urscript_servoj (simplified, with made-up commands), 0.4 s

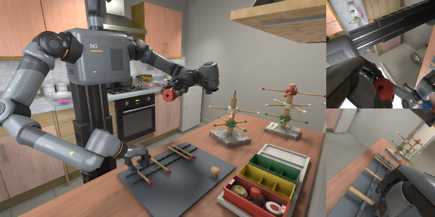R joints 7 40 -32 88 -92 54 102, 429 -91 51, 3 19 -98, 15 97 19, 22, tips 17 27 123, 25 66 125, 6 66 124, -13 40 66. L joints 32 55 -37 90 -48 94 3, 444 89 320, 8 -94 -34, 99 4 12, 46, tips 18 -15 123, 26 -77 125, 6 -77 124, -14 -43 56. Torso joints 832. Base. Camera 873 -457 474, -62 72 -30, 76 65 0
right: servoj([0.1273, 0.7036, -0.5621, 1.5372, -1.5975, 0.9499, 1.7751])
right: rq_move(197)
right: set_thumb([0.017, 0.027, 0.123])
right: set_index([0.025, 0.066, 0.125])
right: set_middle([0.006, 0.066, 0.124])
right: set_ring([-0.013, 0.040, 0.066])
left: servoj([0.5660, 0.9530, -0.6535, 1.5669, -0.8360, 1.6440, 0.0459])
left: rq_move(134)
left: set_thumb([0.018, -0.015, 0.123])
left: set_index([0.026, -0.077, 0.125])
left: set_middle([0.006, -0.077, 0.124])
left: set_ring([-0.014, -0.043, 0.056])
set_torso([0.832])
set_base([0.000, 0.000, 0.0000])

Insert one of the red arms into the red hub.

right: rq_move(195)
right: set_thumb([0.017, 0.028, 0.123])
right: set_index([0.025, 0.067, 0.125])
right: set_middle([0.006, 0.065, 0.124])
right: set_ring([-0.013, 0.040, 0.067])
left: servoj([0.3791, 0.9749, -0.5632, 1.7165, -0.6717, 1.4901, 0.1795])
left: rq_move(173)
left: set_thumb([0.022, -0.056, 0.110])
left: set_index([0.024, -0.054, 0.120])
left: set_middle([0.006, -0.056, 0.117])
left: set_ring([-0.013, -0.043, 0.056])
set_base([0.000, 0.000, 0.0002])
